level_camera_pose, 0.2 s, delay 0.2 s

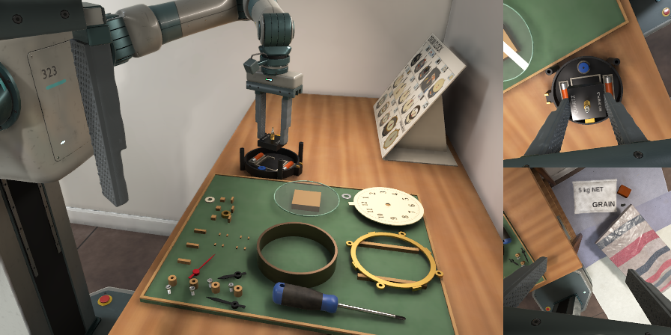R -158 159 215, 0 100 0, -74 0 -68, 128. L 51 418 931, -1 100 0, -85 0 53, 55. Base. Camera 508, 0 48 88, 100 0 0
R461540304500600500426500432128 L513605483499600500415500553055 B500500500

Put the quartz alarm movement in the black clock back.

L513616483500600500416500554045
